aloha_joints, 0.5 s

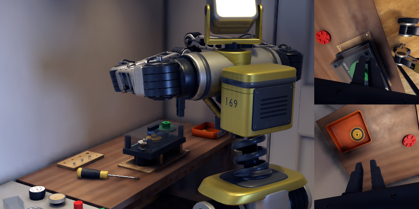R joints 93 26 -91 41 -89 92 0, 608 -283 187, 0 0 -100, -26 97 0, 16. L joints 81 -6 -79 71 -103 98 153, 432 -101 156, 0 0 -100, -98 21 0, 8. Torso joints 378. Base. Camera -969 861 600, 83 -51 -24, -52 -85 0
[1.407, -0.107, -1.376, 1.239, -1.798, 1.713, 2.673, 0.07, 1.617, 0.460, -1.582, 0.718, -1.552, 1.611, -0.004, 0.14, 0.378, 0.000, 0.000, 0.000]

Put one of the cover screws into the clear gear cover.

[1.388, -0.112, -1.391, 1.230, -1.811, 1.693, 2.682, 0.00, 1.617, 0.460, -1.581, 0.717, -1.551, 1.610, -0.005, 0.14, 0.378, 0.000, 0.000, 0.000]
